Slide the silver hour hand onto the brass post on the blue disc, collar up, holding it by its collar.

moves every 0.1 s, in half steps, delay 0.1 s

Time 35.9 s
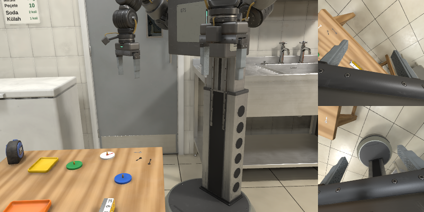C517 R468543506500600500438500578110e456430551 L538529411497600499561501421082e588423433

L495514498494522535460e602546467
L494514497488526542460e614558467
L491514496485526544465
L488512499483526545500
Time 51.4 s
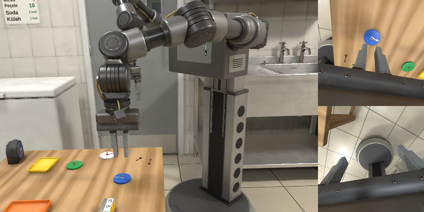C517 R469566506500600500438500578110e456452551 L470582413500600499400500502018e525497438

L500478500
hold
hold
hold
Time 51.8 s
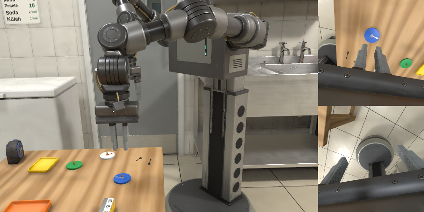C517 R469566506500600500438500578110e456452551 L470578413501600500400501502018e525493439

hold
hold
hold
hold
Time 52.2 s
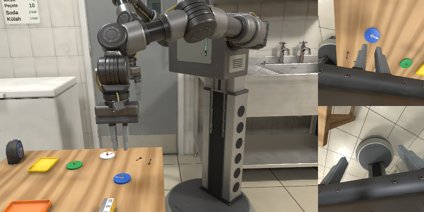C517 R469566506500600500438500578110e456452551 L470578413501600500400501502018e525493439

hold
hold
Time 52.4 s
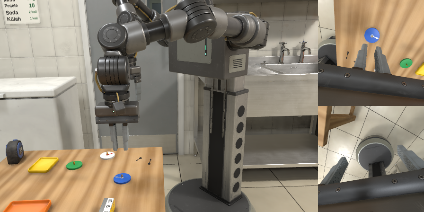C517 R469566506500600500438500578110e456452551 L470578413501600500400501502018e525493439

hold
hold
hold
L500498500
done
